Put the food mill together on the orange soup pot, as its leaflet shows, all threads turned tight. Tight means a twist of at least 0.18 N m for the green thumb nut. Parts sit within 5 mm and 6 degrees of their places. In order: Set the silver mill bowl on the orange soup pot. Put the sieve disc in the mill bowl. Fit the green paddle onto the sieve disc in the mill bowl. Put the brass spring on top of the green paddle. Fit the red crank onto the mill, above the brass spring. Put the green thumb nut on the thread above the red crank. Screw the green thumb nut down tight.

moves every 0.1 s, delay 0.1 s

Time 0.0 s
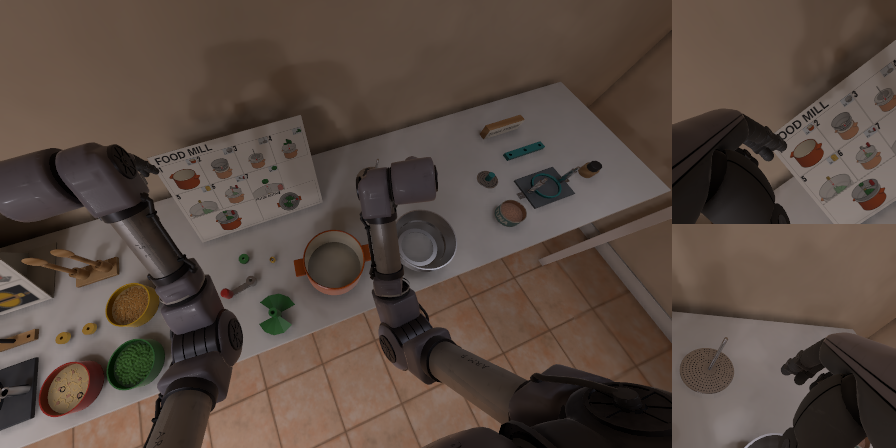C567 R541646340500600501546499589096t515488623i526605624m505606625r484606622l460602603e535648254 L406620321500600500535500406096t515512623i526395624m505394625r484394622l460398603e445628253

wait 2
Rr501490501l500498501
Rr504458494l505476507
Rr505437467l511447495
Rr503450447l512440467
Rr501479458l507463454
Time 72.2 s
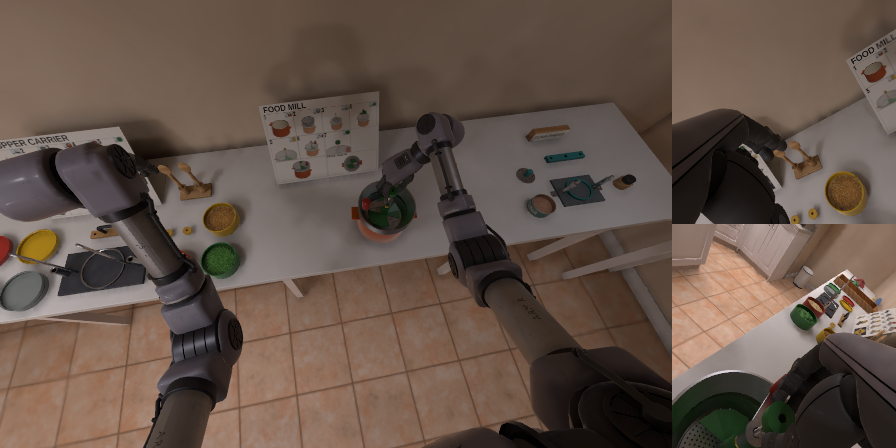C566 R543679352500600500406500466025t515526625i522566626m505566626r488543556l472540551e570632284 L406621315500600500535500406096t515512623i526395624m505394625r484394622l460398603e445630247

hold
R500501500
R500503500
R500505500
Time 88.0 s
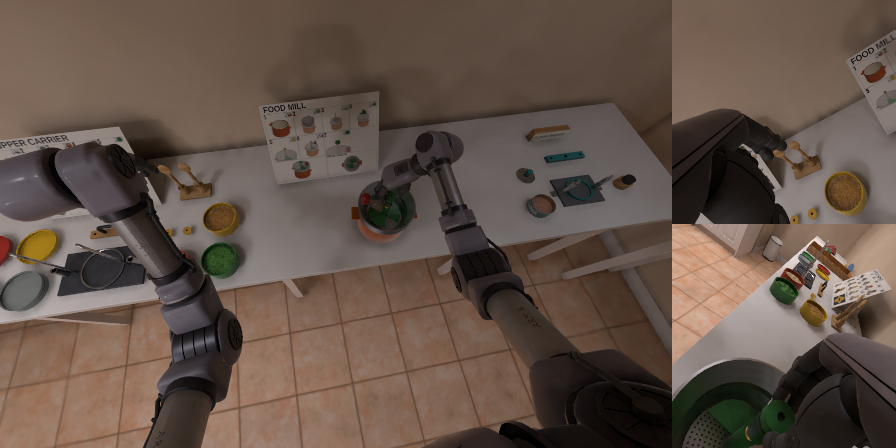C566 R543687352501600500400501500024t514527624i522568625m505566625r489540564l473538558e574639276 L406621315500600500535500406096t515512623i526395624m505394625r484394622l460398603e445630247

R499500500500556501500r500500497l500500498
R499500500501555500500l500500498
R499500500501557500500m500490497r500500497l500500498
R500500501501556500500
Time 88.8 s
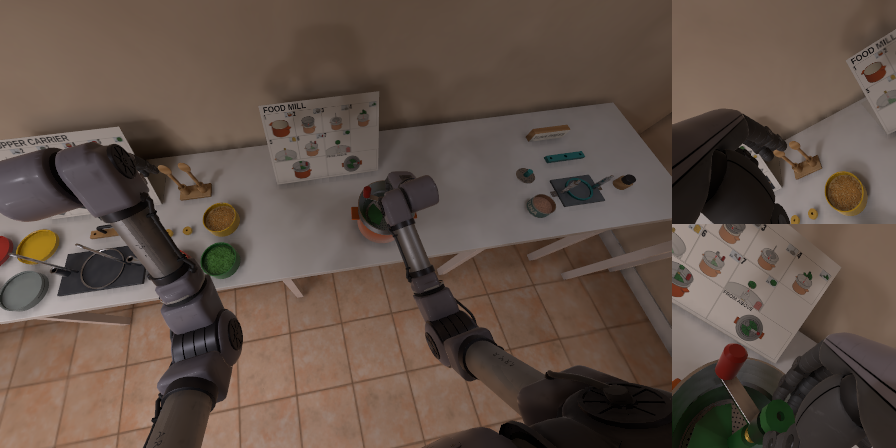C566 R543688352499600499506501600024t514528624i522567625m505565625r488541557l473538553e557653249 L406621315500600500535500406096t515512623i526395624m505394625r484394622l460398603e445630247

R499500501500556498500t503517495l500501499
R499500501499556498500t502516496i499492498m500493498r500502499
R499500501499557499500t502515496m500494498l500501499
R499500501499556499500
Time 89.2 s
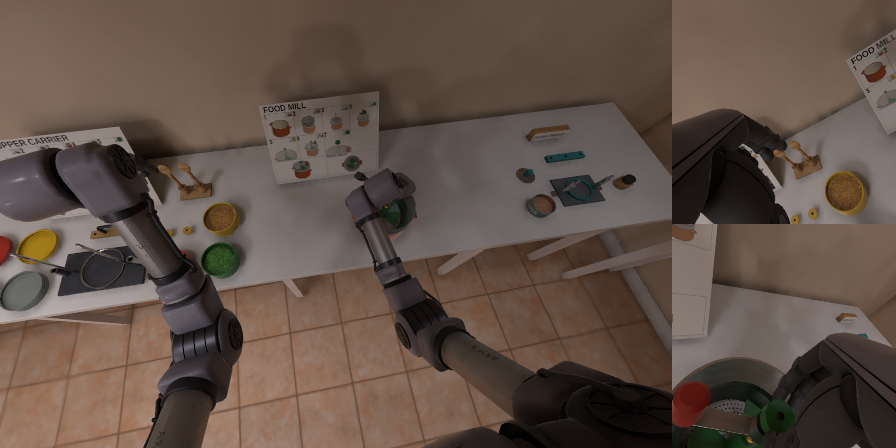C566 R543688352499600500576501565024t515527624i522567625m505565625r488542556l472539551e543649256 L406621315500600500535500406096t515512623i526395624m505394625r484394622l460398603e445630247

R499500500499556499500t503515496i499493498
R499500500499557499500
R500500500499555499500t503514496
R500499500499546499500
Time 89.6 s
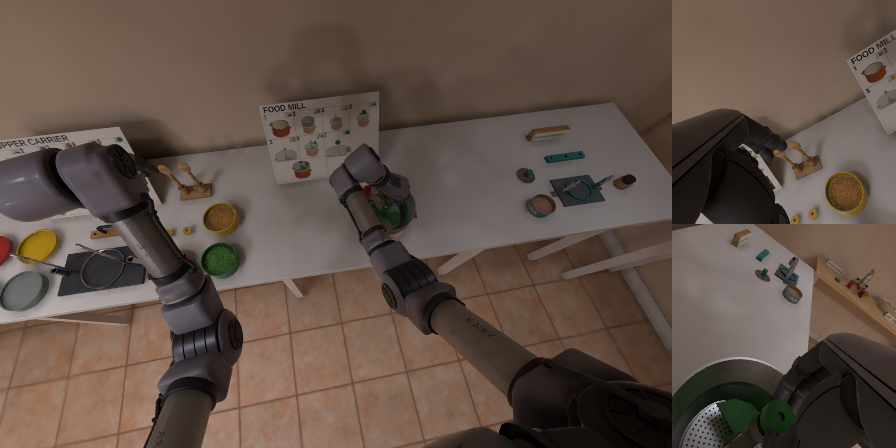C566 R542688352499600501599501489024t514527624i522567625m505565625r488543556l472540551e536635275 L406621315500600500535500406096t515512623i526395624m505394625r484394622l460398603e445630247

R500499500499536500500
R500499499499522500500t503516496i499492498
Rt503517495i499491498m500493497
hold
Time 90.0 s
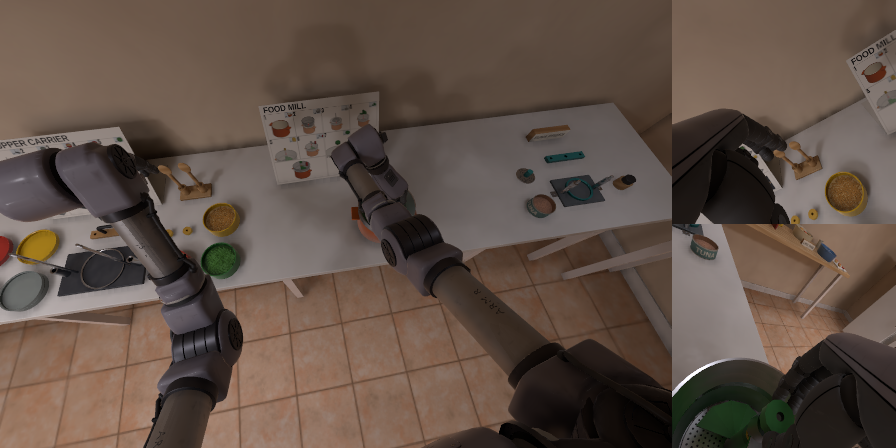C566 R542688352500600501580501440024t515527624i522568625m505565625r488543556l472540551e534620289 L406621315500600500535500406096t515512623i526395624m505394625r484394622l460398603e445630247

hold
R500500500499497500500t502513497i499493498m500495498
R500500500500493500500t500504499i500498499m500498499
R500500500500485500500t500499500i500501500m500501500
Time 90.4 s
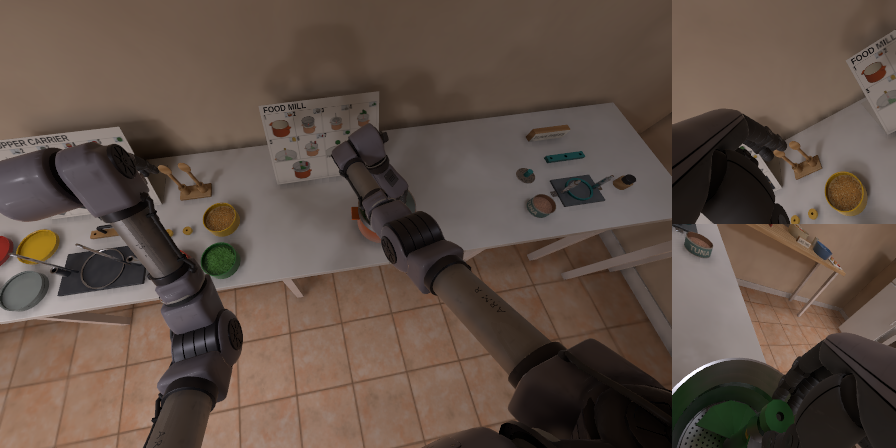C566 R542688352500600500581500441024t515527624i522568625m505565625r488543556l472540551e534620289 L406621315500600500535500406096t515512623i526395624m505394625r484394622l460398603e445630247

R500500500500475500500
R500500500500462500500t500499500i500501500m500501500
R500501499500451500500m500501500
R500501499500446500500t500498500i500502500m500503500
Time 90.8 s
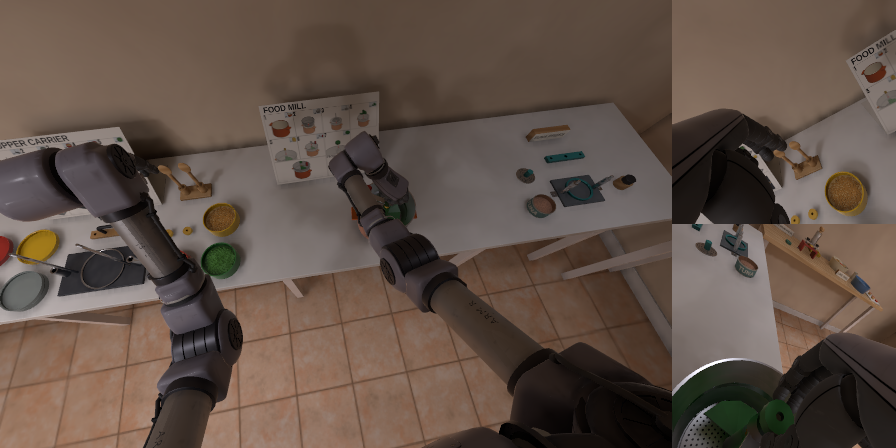C566 R542688352500600500596500473028t516525624i523570625m505567625r488543556l472540551e535631279 L406621315500600500535500406096t515512623i526395624m505394625r484394622l460398603e445630247

R500500500501444500500i500502500
R500500500501443500500i500502500
R500500500501444500500i500501500m500502500r500499502l500499502
R500500501501445500500t500499500i500499500r500498504l500499503
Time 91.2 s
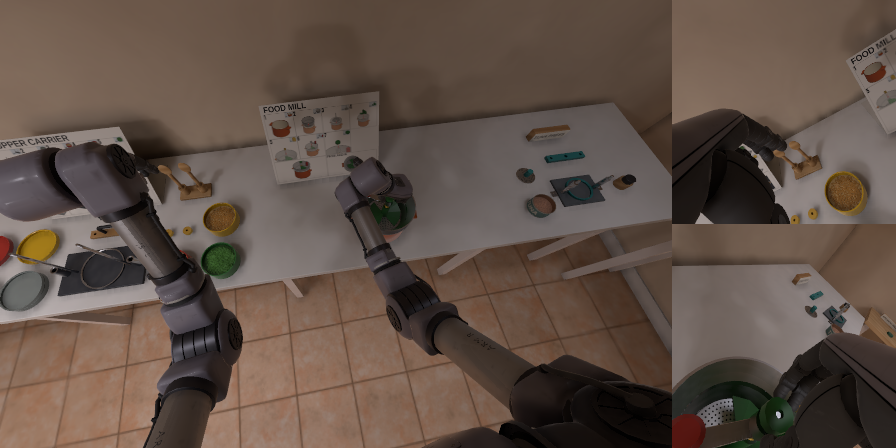C566 R542688351500600499586501550032t516524624i523572625m505570625r488543556l472540551e540646260 L406621315500600500535500406096t515512623i526395624m505394625r484394622l460398603e445630247

R500500501501445501500r500498505l500499504
R500500500501445501500r500499505l500499504
R500500500501443501500r500499504l500499503
R500500501500444501500r500499503l500499503
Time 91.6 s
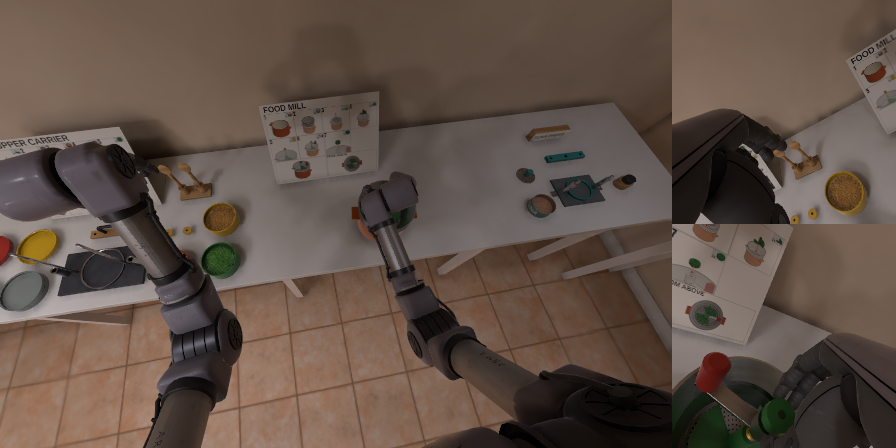C566 R543688351500600499524500597033t516523624i523571625m505571625r489541561l473539555e552653249 L406621315500600500535500406096t515512623i526395624m505394625r484394622l460398603e445630247

R500500501500444501500r500500502
R499500501500445501500
R499500500500443501500r500500501l500500501
R500499501499443502500r500500501
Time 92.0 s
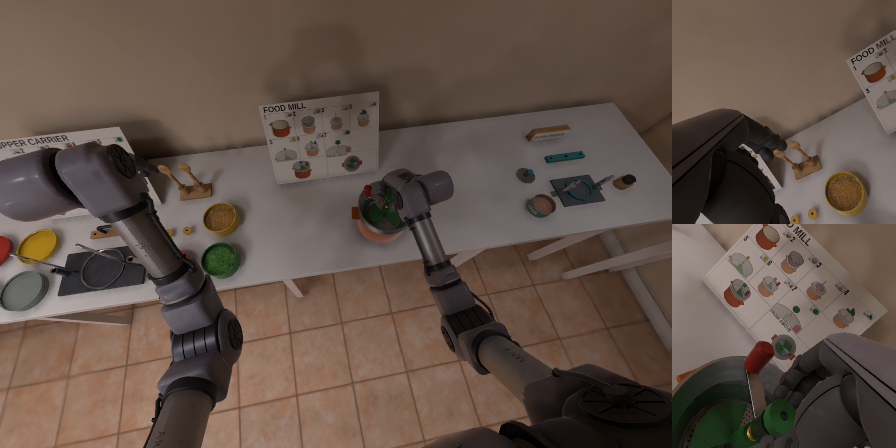C566 R543688351502600500447501585033t516523624i523571625m505571625r489540564l473538558e570652253 L406621315500600500535500406096t515512623i526395624m505394625r484394622l460398603e445630247

R500499500499444502500l500500501
R500498501499444502500r500500501
R500499501499444501500
R500499501499445501500
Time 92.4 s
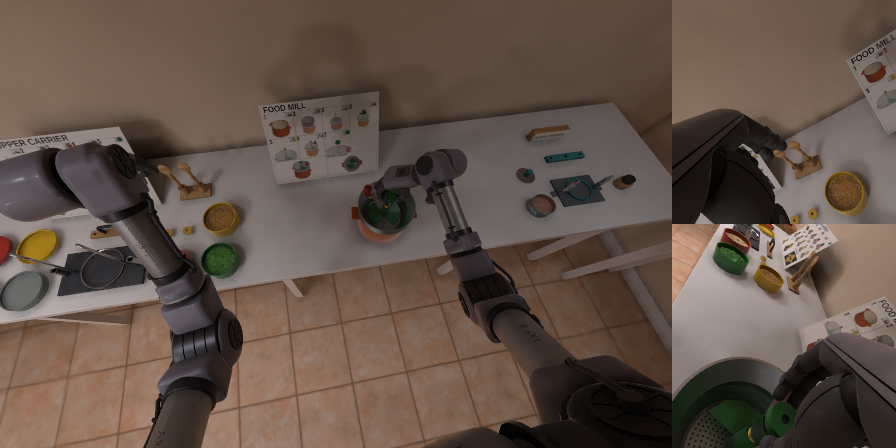C566 R543688351501600501402501519033t516523624i523571625m505571625r489540565l473538559e576643270 L406621315500600500535500406096t515512623i526395624m505394625r484394622l460398603e445630247

R499499500499447501500
R500498500499453500500
R499498499498464500500
R499498499498478500500
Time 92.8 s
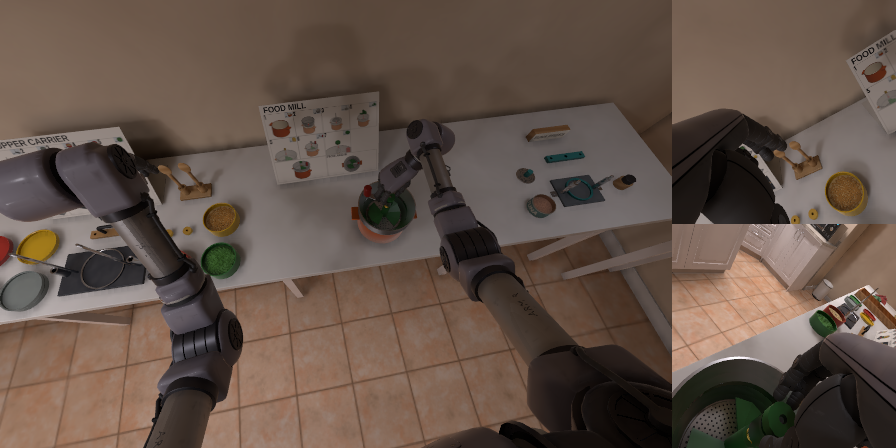C566 R543688352500600502415501447033t516523624i523571625m505571625r489540566l473538559e563628288 L406621315500600500535500406096t515512623i526395624m505394625r484394622l460398603e445630247

hold
Rt499500500
hold
Ri500499500m500499500
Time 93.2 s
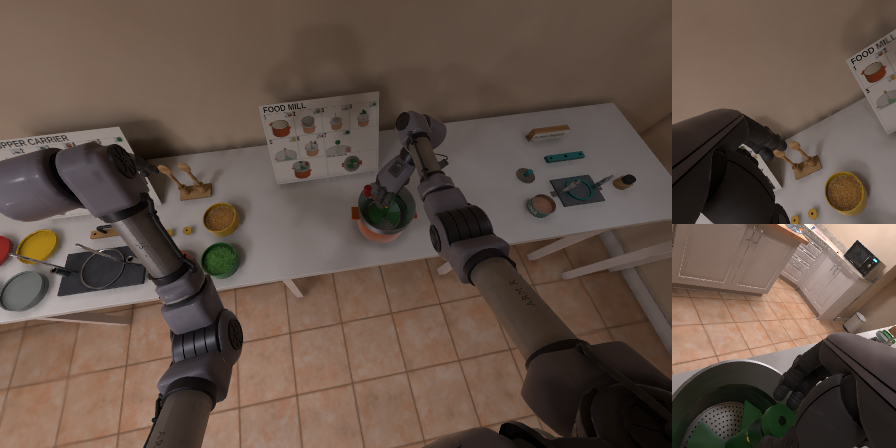C566 R543688351500600500427500432034t515522624i523571625m505571625r489540566l473538559e558621294 L406621315500600500535500406096t515512623i526395624m505394625r484394622l460398603e445630247

R499500500500502500500i500496500m500496500
R499500500500506500500i500496500m500496500
R500500500500515499500i500496500m500496500
R500501500500525499500t500504500i500499500m500499500
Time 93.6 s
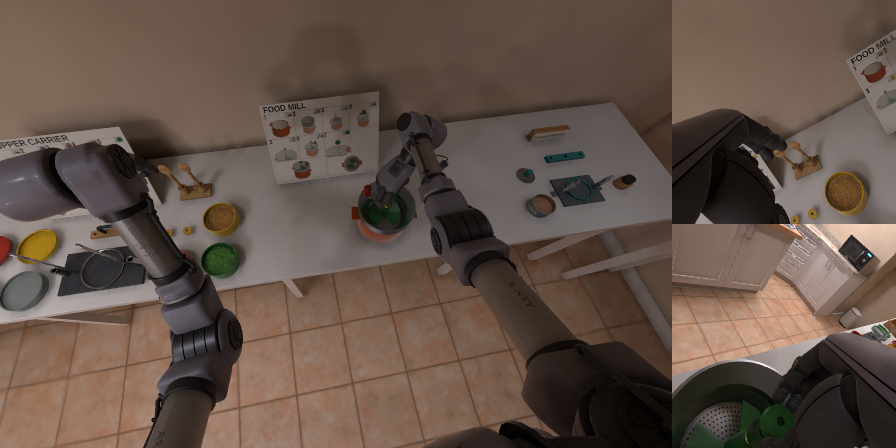C566 R543687352500600500423500437031t515522624i522568625m505568625r489540566l473538559e559622293 L406621315500600500535500406096t515512623i526395624m505394625r484394622l460398603e445630247

R500501500500538500500t501515497i500495498m500495498r500500498l500500499
R500500500500549501500t502525493i499490497m500490496r500500497l500500497
R499500499500554501500t503528491i499487496m500488495
R499500500500556501500t504525492i499486496r500500497l500500498
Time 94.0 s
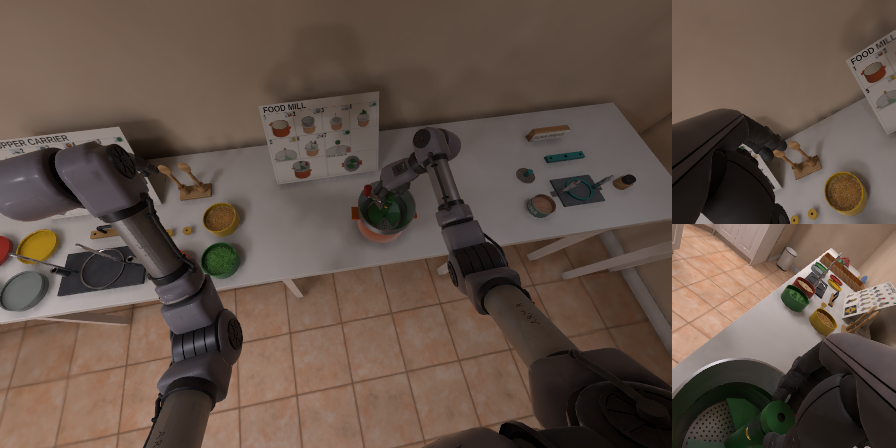C566 R543688352501600500401501490024t514527624i522567625m505566624r489540563l473538557e570636281 L406621315500600500535500406096t515512623i526395624m505394625r484394622l460398603e445630247

R499500501501556501500t504525492i499485496m500488496r500500497l500500498
R499500502501557500500t504524492i499486496m500489496l500500498
R499500501501556500500t504522493i499488496m500490496r500501497l500500498
R500500502501557500500t504520494i499490497m500492497l500501498
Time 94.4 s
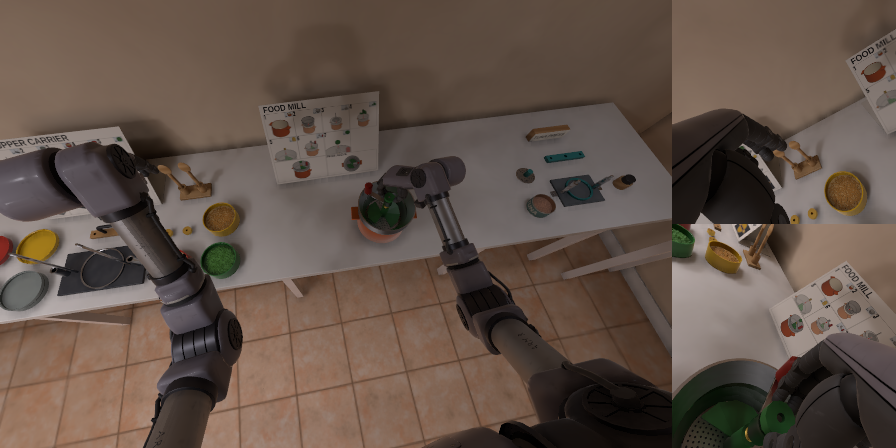C566 R542688352500600499424501565024t514527624i522566625m505565624r489540560l473538555e576647262 L406621315500600500535500406096t515512623i526395624m505394625r484394622l460398603e445630247

R501500501501556500500t504517495m500493497r500501497l500501498
R501500501500557499500t503516496i499491498m500493498l500501498
R500500501500557499500t503515496m500494498r500501498
R500500501500556498500i499491498l500501499
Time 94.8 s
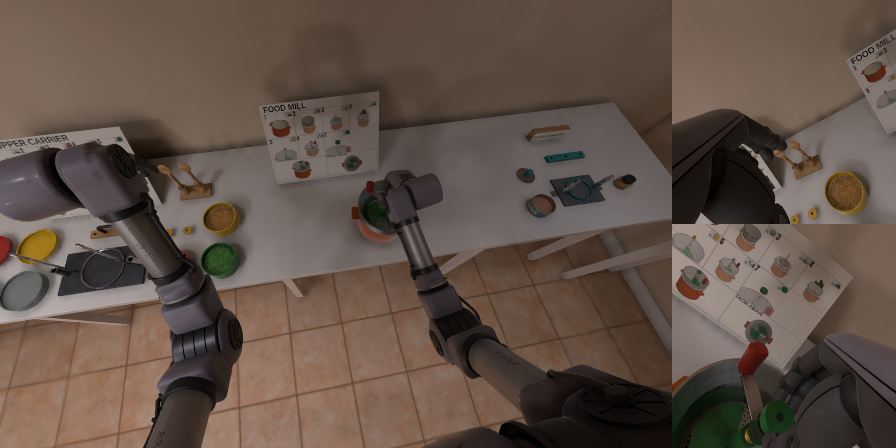C566 R543688352499600499496501600024t515526624i522566625m505565625r488542557l473539552e562653250 L406621315500600500535500406096t515512623i526395624m505394625r484394622l460398603e445630247

R500501501500555498500t502514496i499492498m500495498r500501499
R500501500500556498500l500501499
R500500500500555498500t502514497
R501500500499556499500t502515496
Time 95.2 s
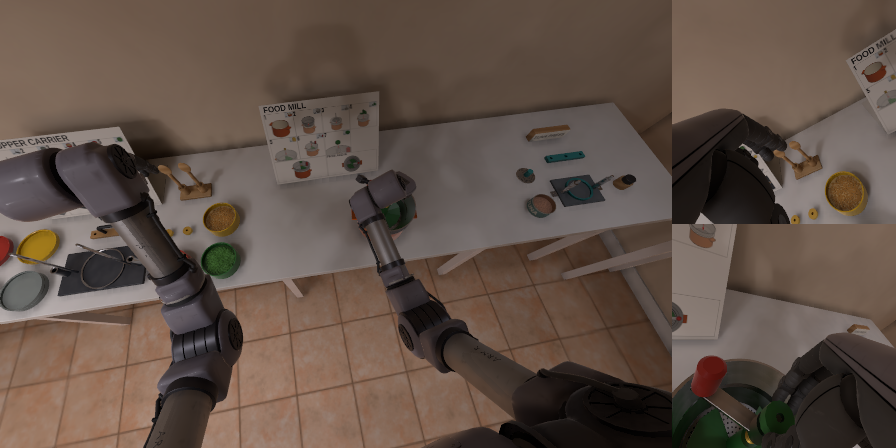C566 R543688352499600500569501572025t515526624i522566625m505565624r488543556l472540551e546650253 L406621315500600500535500406096t515512623i526395624m505394625r484394622l460398603e445630247

R501500500499556499500t502516496i499491498m500494498
R501500499499557499500
R500500498499556499500
R500500498498555499500
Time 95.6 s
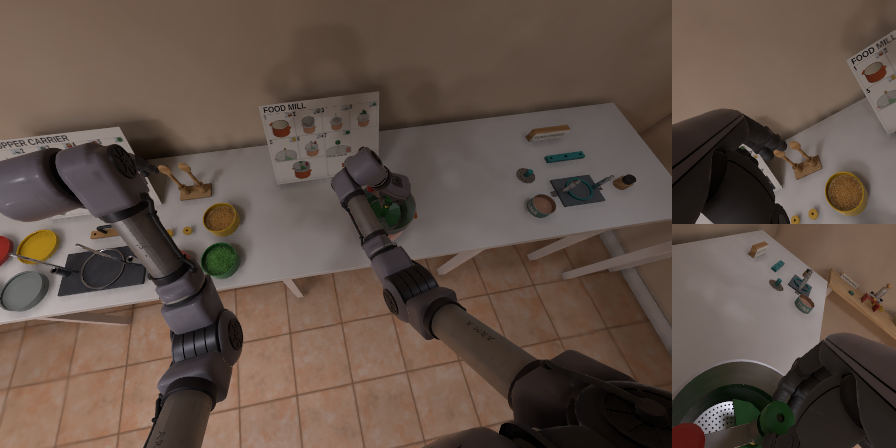C566 R543688352499600501600501500024t514526624i522566625m505565624r488543556l472540551e537640269 L406621315500600500535500406096t515512623i526395624m505394625r484394622l460398603e445630247

R500500498498547500500
R500500498499537500500
R500500498499521500500t502515496m500495498
Rt502512497i499493498m500496499
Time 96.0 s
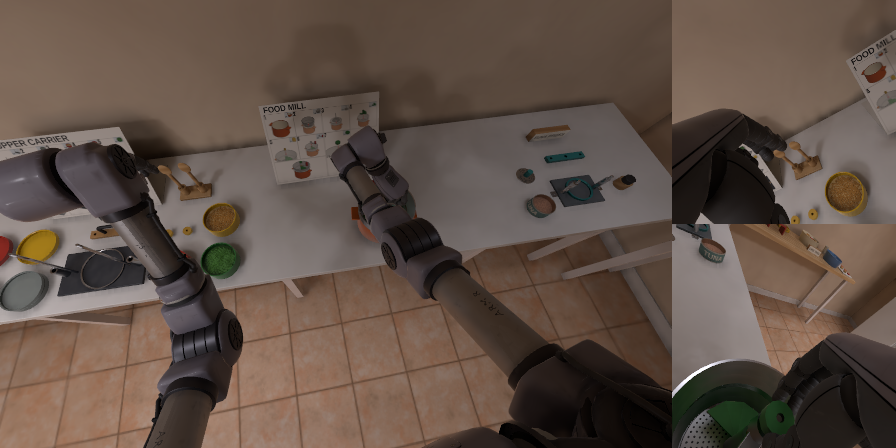C566 R543688352500600500581500442024t514526624i522566625m505565625r488543556l472540551e535622287 L406621315500600500535500406096t515512623i526395624m505394625r484394622l460398603e445630247

R500500499500501500500t502509498i500494498m500497499
R500500500
Rt502510498
Rt502511498
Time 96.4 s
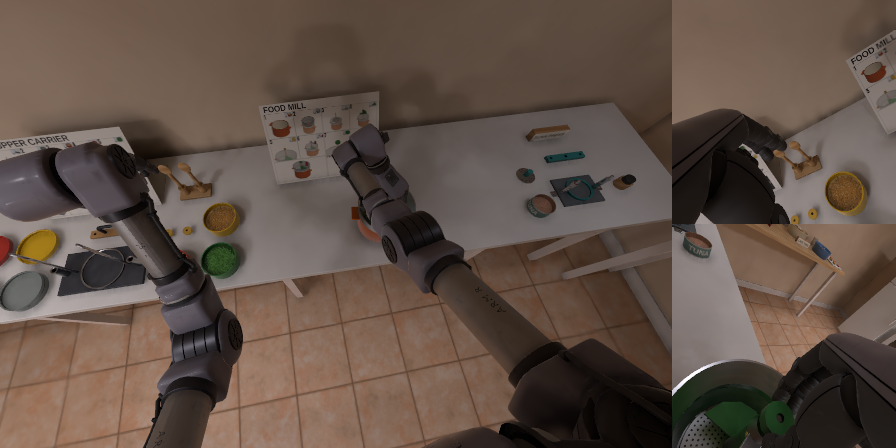C566 R543688352500600500580500440025t515526624i522566625m505565625r488543556l472540551e534619290 L406621315500600500535500406096t515512623i526395624m505394625r484394622l460398603e445630247

Rt501509498i500495499m500497499
R500500500500497500500t500503500i500498500m500499500
R500500500500493500500t500499500i500501500m500501500
R500500500500485500500
R500500500500476500500t500499500i500501500m500501500
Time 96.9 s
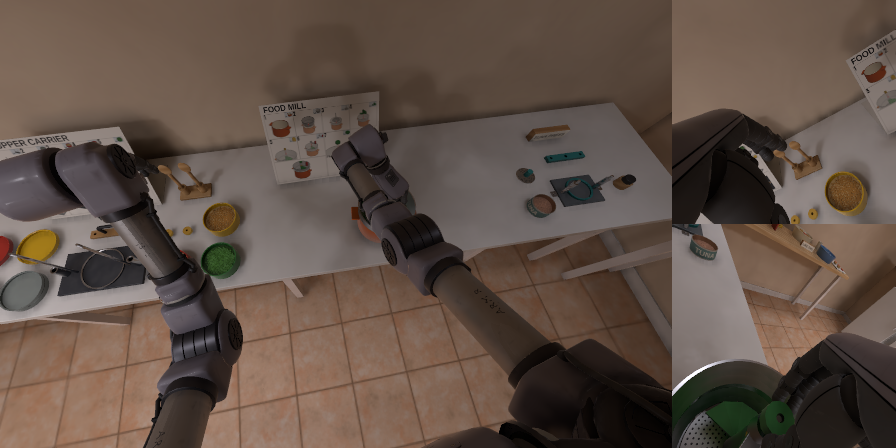C566 R543688352500600500583500444027t515525624i522567625m505566625r488543556l472540551e534621288 L406621315500600500535500406096t515512623i526395624m505394625r484394622l460398603e445630247

R500501500500462500500t500499500m500501500
R500501500500451500500t500497500i500502500m500503500
R500501499500445500500
R501500500501444500500t500499500
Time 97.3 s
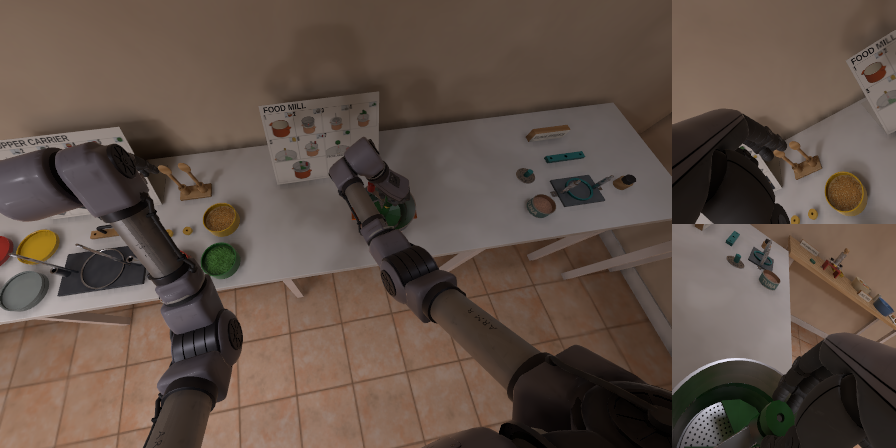C566 R543688352500600499600500491030t515523624i522569625m505568625r488543556l472540551e536635275 L406621315500600500535500406096t515512623i526395624m505394625r484394622l460398603e445630247

R501500501501444500500i500501500m500502500r500499503l500499503
R500500500501443500500i500501500m500502500r500499505l500499504
R500500500501444500500i500501500r500499505l500499504
R500500500501444501500r500499506l500499505
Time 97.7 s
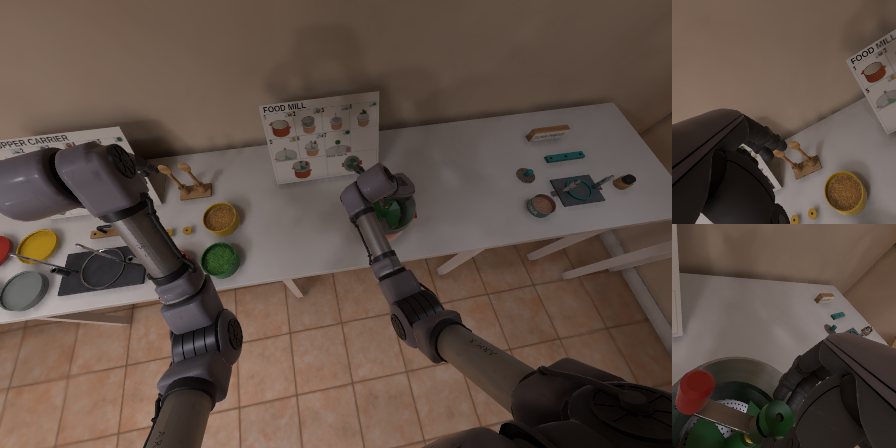C566 R543688352500600499575501566034t515522624i523571625m505571625r488542558l473539553e543649256 L406621315500600500535500406096t515512623i526395624m505394625r484394622l460398603e445630247

R500500501501444501500r500499505
R499500501501445501500r500499504l500499503
R499500501500444501500l500499502
R499500500500444501500
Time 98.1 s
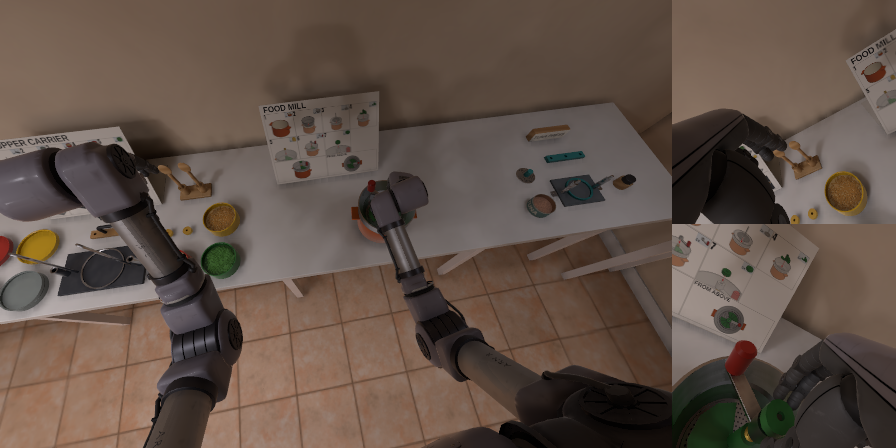C566 R543688352501600500504500600034t515522624i523571625m505571625r489540565l473538558e557654249 L406621315500600500535500406096t515512623i526395624m505394625r484394622l460398603e445630247

R500499501500444501500
R500499500500444501500
R500499501499443502500
R500500500499444502500
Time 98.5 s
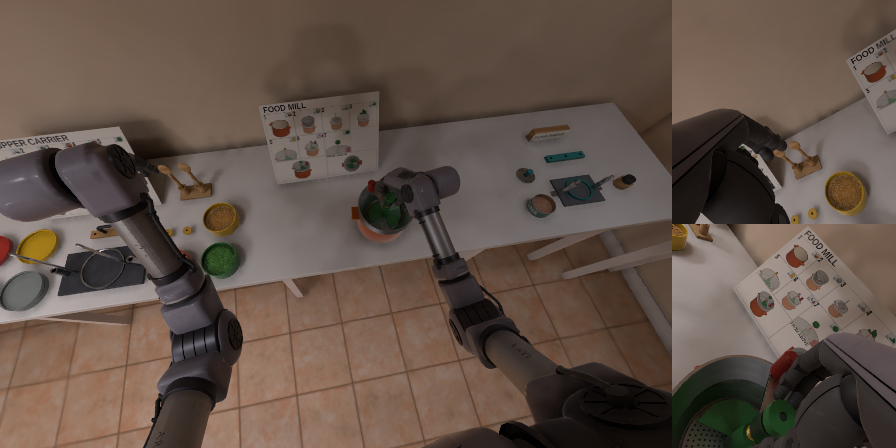C566 R543688351502600501430501572034t515522624i523571625m505571625r489540566l473537559e574650257 L406621315500600500535500406096t515512623i526395624m505394625r484394622l460398603e445630247

R500499500499444501500
R500499500499445501500
R500498501498445501500
R500498500498446501500
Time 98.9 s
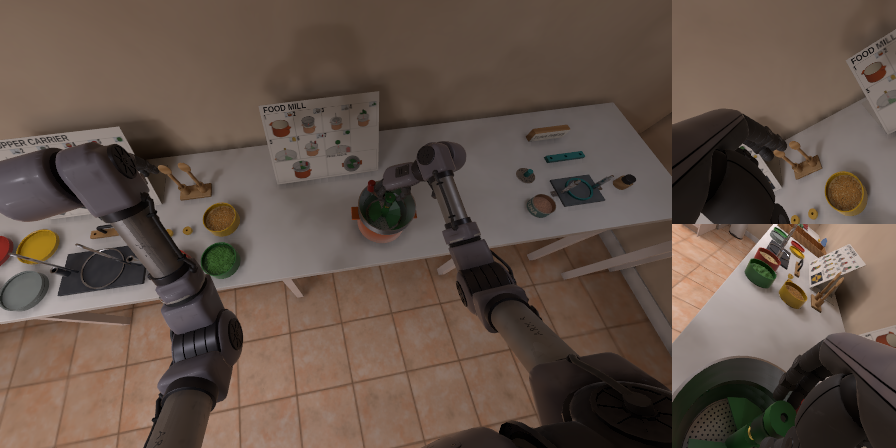C566 R543688351501600501400501499034t515522624i523571625m505571625r489540566l473537559e574640275 L406621315500600500535500406096t515512623i526395624m505394625r484394622l460398603e445630247

R499498500499453500500
R499498499499464500500
R500498499499479500500
R500498499499492500500
